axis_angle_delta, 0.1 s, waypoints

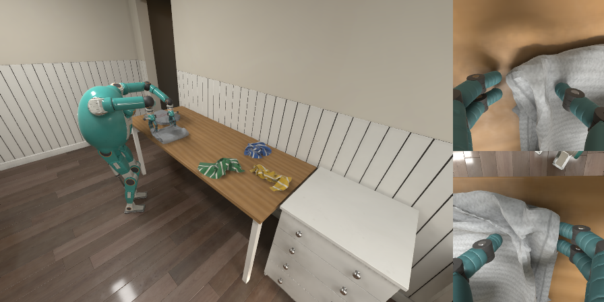R 309 109 851, 8 -12 -99, -57 81 -14, 63, tips 0 -41 145, 12 40 146, -12 40 146. L 487 242 833, 9 -19 -98, 40 -89 21, 64, tips 0 41 145, 12 -40 147, -12 -40 147. Base. Camera 581 -1679 1666, 22 82 -52, 97 -22 5

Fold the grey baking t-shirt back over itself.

right position: -0.1 0.1 0.0; gripper: 5.6; thumb: 0.0 0.6 0.0; index: 0.0 -0.4 0.0; middle: 0.0 -0.4 0.0
left position: 0.0 0.0 -0.3; rotation: 0.74 -0.41 0.53 0.1; gripper: 5.6; thumb: 0.0 -0.6 0.0; index: 0.0 0.4 0.0; middle: 0.0 0.4 0.0
base: 0.0 0.0 0.0
